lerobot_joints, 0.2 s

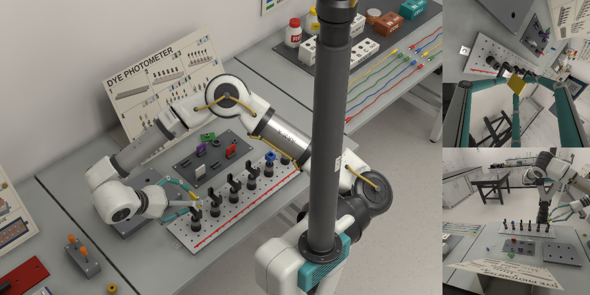R joints 123 -14 -120 80 -65 112 -12, 423 17 161, 1 -76 -64, 1 -64 76, 43, tips 0 -33 199, 26 12 201, -19 10 200. Torso joints 267. Base. Camera -328 556 1406, 51 -43 -75, -65 -76 0
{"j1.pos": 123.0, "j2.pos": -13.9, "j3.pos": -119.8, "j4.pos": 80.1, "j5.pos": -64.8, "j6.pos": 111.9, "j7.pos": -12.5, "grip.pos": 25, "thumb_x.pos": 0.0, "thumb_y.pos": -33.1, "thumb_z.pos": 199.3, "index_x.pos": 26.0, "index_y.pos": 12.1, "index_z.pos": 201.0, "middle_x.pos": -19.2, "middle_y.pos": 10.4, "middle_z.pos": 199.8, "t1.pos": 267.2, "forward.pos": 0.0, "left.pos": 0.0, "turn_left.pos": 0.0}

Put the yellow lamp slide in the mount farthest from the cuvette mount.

{"j1.pos": 124.8, "j2.pos": -11.4, "j3.pos": -117.3, "j4.pos": 85.0, "j5.pos": -66.3, "j6.pos": 107.8, "j7.pos": -9.9, "grip.pos": 16, "thumb_x.pos": 0.0, "thumb_y.pos": -33.1, "thumb_z.pos": 200.1, "index_x.pos": 19.6, "index_y.pos": 10.6, "index_z.pos": 199.7, "middle_x.pos": -12.7, "middle_y.pos": 9.6, "middle_z.pos": 198.6, "t1.pos": 267.2, "forward.pos": 0.0, "left.pos": 0.2, "turn_left.pos": 0.0}
